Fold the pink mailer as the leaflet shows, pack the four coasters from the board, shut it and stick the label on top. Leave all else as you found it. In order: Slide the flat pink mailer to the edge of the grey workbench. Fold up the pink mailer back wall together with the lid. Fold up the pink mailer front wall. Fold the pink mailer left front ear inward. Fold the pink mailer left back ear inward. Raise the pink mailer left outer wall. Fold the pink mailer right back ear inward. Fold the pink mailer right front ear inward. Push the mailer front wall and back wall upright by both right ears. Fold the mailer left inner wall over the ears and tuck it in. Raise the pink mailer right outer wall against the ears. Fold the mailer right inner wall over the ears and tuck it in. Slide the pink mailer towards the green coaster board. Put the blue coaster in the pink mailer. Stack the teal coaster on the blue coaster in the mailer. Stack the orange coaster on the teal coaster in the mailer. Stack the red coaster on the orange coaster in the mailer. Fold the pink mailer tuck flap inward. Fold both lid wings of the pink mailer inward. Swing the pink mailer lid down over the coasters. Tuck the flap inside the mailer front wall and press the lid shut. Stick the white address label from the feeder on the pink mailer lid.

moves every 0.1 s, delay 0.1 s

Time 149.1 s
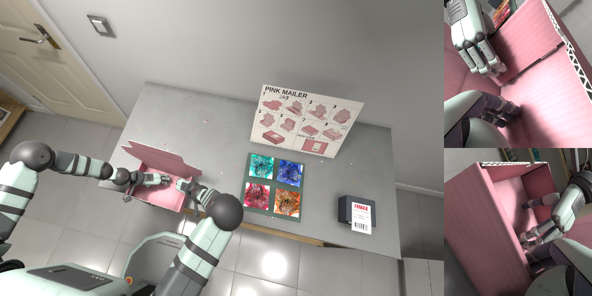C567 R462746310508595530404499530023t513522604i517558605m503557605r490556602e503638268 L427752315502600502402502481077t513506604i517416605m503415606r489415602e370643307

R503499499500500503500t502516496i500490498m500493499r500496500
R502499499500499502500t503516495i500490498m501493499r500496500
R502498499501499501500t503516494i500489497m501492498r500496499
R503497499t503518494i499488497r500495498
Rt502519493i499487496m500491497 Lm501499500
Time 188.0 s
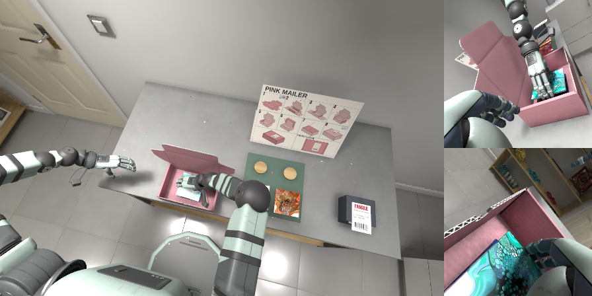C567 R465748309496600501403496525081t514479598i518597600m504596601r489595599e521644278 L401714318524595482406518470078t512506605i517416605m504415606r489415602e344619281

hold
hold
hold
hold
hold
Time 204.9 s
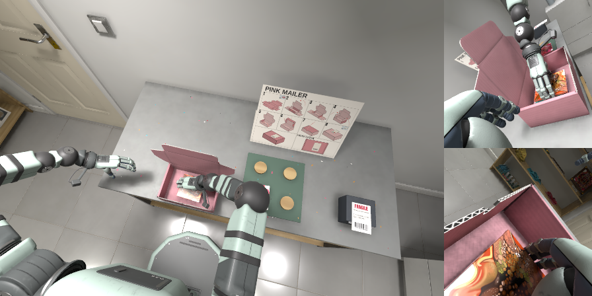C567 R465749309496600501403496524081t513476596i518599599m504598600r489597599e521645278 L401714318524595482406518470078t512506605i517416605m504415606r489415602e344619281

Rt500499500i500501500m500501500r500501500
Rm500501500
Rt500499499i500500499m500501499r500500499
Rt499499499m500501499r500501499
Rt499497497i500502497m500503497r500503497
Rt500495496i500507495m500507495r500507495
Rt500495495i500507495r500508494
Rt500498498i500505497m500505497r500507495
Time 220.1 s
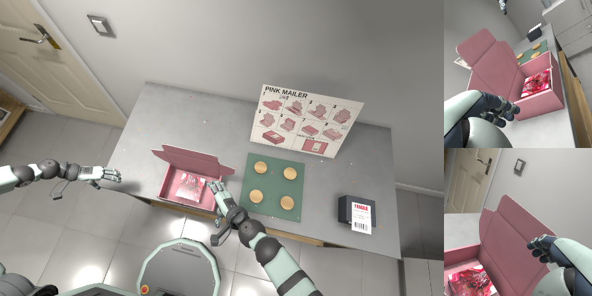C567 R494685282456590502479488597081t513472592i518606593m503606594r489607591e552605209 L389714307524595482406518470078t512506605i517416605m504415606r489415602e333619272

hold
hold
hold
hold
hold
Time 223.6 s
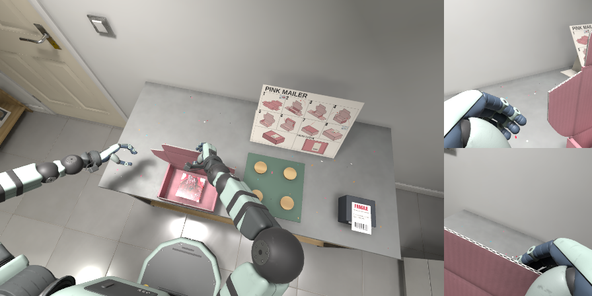C567 R478691328445582514524500597041t513509605i517562605m503562605r489562602e526610246 L410708332572568487477505403036t512485605i517437605m503437605r489436602e331636271

Rt500504499i500495499m500498499 L512490511492484495500
Rt500501500i500499500m500499500 L512490512493484494500
Rt500505500 L512490512492484494500
Ri500499500 L510491511492485495500
Rt500509498i500496499m500498499 L507493506496491497500
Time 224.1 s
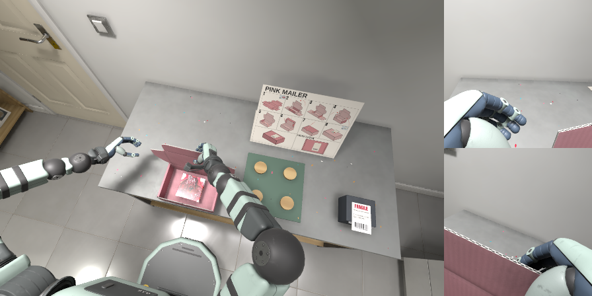C567 R478691328445582514524500597032t513515604i517559605m503559605r489560602e526610246 L416702340581559500506491401036t512486605i517437605m504436605r489436602e335634275

Rt500502500i500501500m500501500
Rm500501500
hold
hold
hold
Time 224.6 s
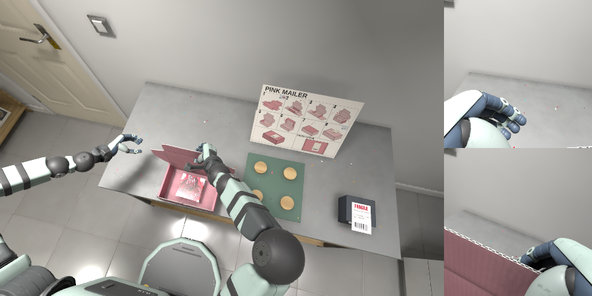C567 R478691328445582514524500597029t513519604i517560605m503560605r489560602e526610246 L418701342582557504514487402036t512486605i517437605m504436605r489436602e337633276

R501500499502500500500t500504500i500497500m500497500r500497500
R501500498505500499500t500505500i500495500m500495500r500495500
R501500498506500499500t500505500i500495500r500495500
R500499498506501498500t500504500i500495500m500495500r500495500
R501500499511501497500t500504500i500495500m500495500r500495500
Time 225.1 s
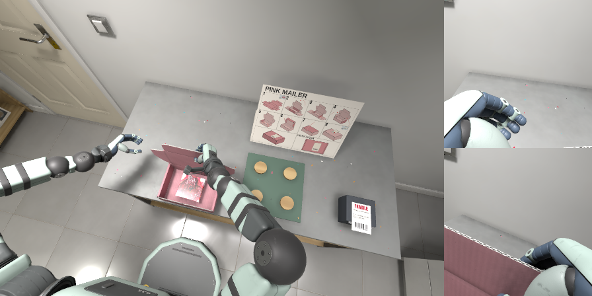C567 R478691328446582520524493597019t513524604i517555605m503555605r489555602e527610246 L418701342582557504514487402036t512486605i517437605m504436605r489436602e337633276

R500501499516500496500t500504500i500495500m500495500r500495500
R501502500518500496500t500504500i500495500m500495500r500495500
R501503502518499496500t500499500i500495500m500495500r500495500
R502505504518499496500i500494500m500495500r500495500
R502507506518500496500t499501499i500494500m500495500r500495500
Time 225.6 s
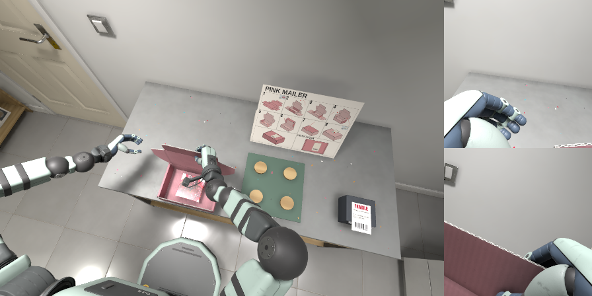C567 R478691329452576543522463590011t513524605i517547606m503547605r489548602e529615247 L418701342582557504514487402036t512486605i517437605m504436605r489436602e337633276

R502510507518501496500m500497500r500495500
R502512508519501496500t499509498i500498498m500500499r500495500
R502515508519500497500t500513497i500497498m500500499e496545521
R502516508519500497500t500514497i500497498m500499499e493549521
R502515507519500497500t500510497i500497498e490552519
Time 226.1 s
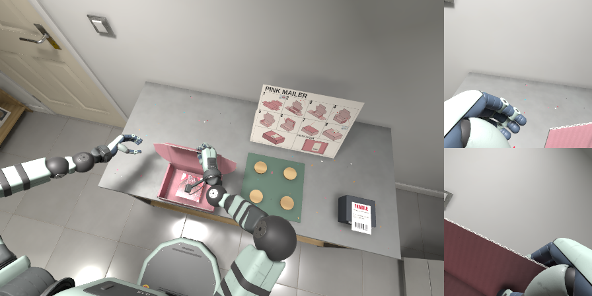C567 R480693334459562567517433573001t514529604i518543605m503544604r489541602e530629255 L418701342582557504514487402036t512486605i517437605m504436605r489436602e337633276

R501514506519500498500i499493497m500498499r501497499e489554516
R500513504519499498500i499491497r501496498e494558510
R500513503520499497500t500506498e497561502
R501514503520499497500e498562496
R500514504519499497500e497562491
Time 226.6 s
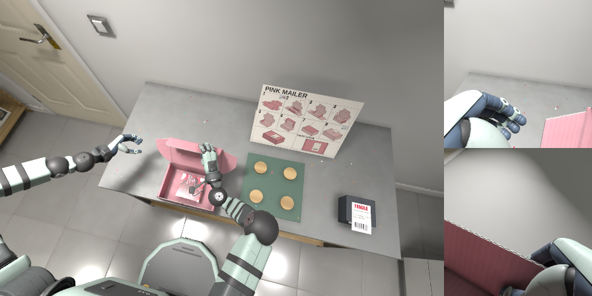C567 R481697339464536586510410542000t513532603i517543605m503544604r489542603e527660260 L418701342582557504514487402036t512486605i517437605m504436605r489436602e337633276

R500514503519499497500e496562485
R500513502517499497500r501495498e491557484
R500510500511499498500e491537489
Ri499491496e495516495
hold
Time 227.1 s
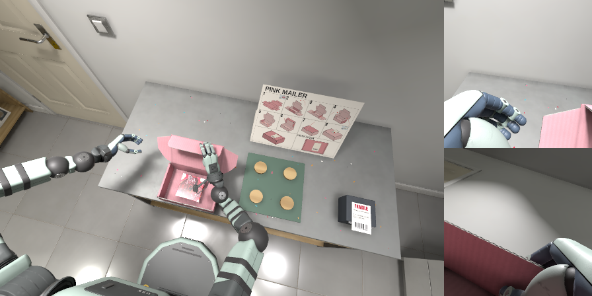C567 R482700340465516592505402519000t513532603i517543605m503544604r489542603e525681254 L418701342582557504514487402036t512486605i517437605m504436605r489436602e337633276

hold
R499499494492499502500t501504499i500493497r501495498e513490497
R498494489485499504500t500501500i500498499m500499500r500498499e527477492
R498489483482499505500t500499500i500501500m500501500r500500499e532472488
R500486478482499505500r500501500e531470486
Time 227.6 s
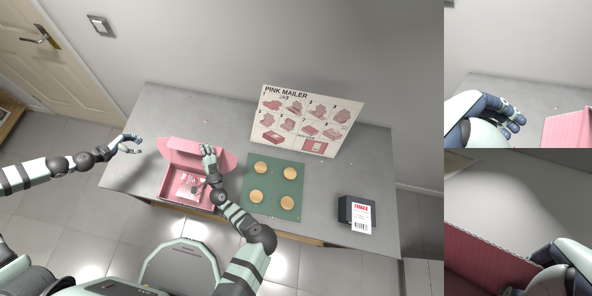C567 R481698338465528589509406533001t513531603i517545606m503545605r488543604e530676253 L418701342582557504514487402036t512486605i517437605m504436605r489436602e337633276

R503483471484499504500t500499500
R508479466487499503500t500498500i500500499m500501500r501500500
R513475464488499504500t500497500i500503500m500503500r501503500
R516473465487499505500t500492500i500509500m500509500r501509500
R519482473487500508500t500489500i500513500m500512500r500512499
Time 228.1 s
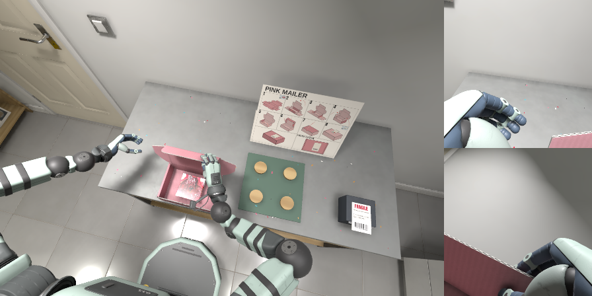C567 R486687320461550577516421559009t513527603i517549605m503549605r489547603e550655238 L418701342582557504514487402036t512486605i517437605m504436605r489436602e337633276

R521494484487502510500t500487501i500514500m500512501r500513499
R522502493487503511500t500490501i501511500m500510501r500513499
R522505497487503512500
R522507499487503512500t500498500
R521508499487503512500t500501500
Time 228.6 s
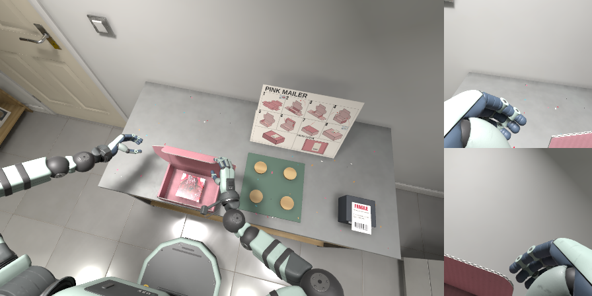C567 R497688315453558566534443575037t513514604i518564605m503563605r489564602e558645223 L418701342582557504514487402036t512486605i517437605m504436605r489436602e337633276

R521509499487504512500
R522509499487504512500
R522509499487504512500
R522509499487504512500e502497489
R522509499487504512500e502500490
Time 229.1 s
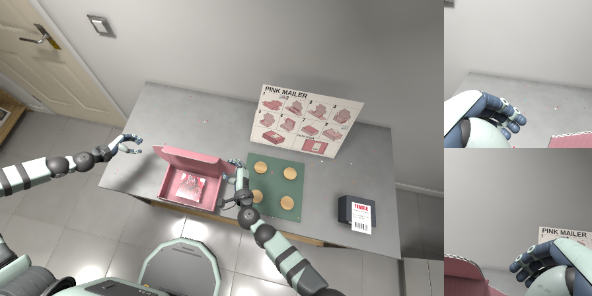C567 R509693315443561555550472582036t513515604i518564605m503563605r489565602e560641215 L418701342582557504514487402036t512486605i517437605m504436605r489436602e337633276

R522509499488504512500e502498492
R521509499488504512500e501496495
R522509499487504512500
R522509499487503512500
R520508499488503511500
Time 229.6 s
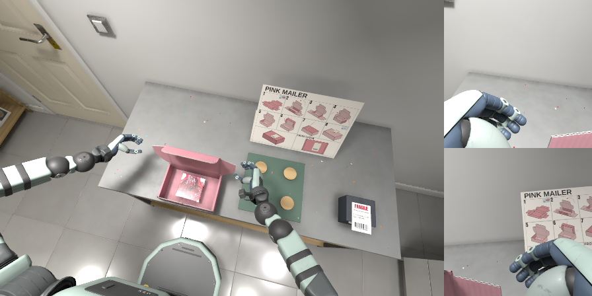C567 R521698314432558545558504581036t513515604i518564605m503563605r489565602e561640211 L418701342582557504514487402036t512486605i517437605m504436605r489436602e337633276

R512505499493502506500
hold
R499499499500500500500
hold
R497501500 L501501499
R487509506 L513509499
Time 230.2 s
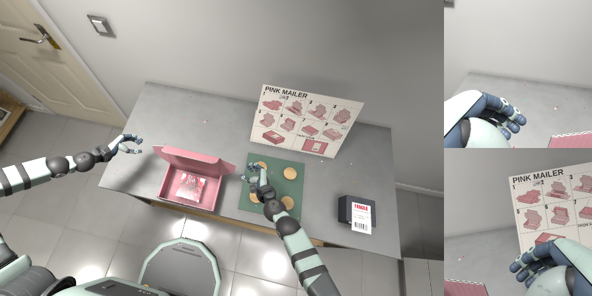C567 R524700314430557543559513580036t513515604i518564605m503563605r489565602e561640211 L418701342582557504514487402036t512486605i517437605m504436605r489436602e337633276

R477516512 L524516500
R475519514 L527517501
R478517512 L523515501
R481514510 L520514499
R482512508 L518512498
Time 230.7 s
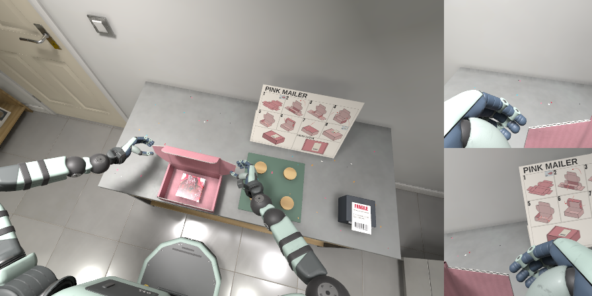C567 R514708320430557543559513580036t513515604i518564605m503563605r489565602e557641224 L429708342582557504514487402036t512486605i517437605m504436605r489436602e347635284

R489507504 L511507498
R496502500
L500499499
hold
hold
